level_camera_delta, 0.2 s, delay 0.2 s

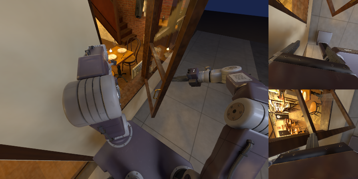R 265 426 432, -67 57 47, 60 79 -11, 0. L -142 452 339, 0 100 0, 78 0 -63, 110. Camera 1809, 0 78 63, 100 0 0

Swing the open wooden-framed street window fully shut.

R425500498506500506500 L501500500
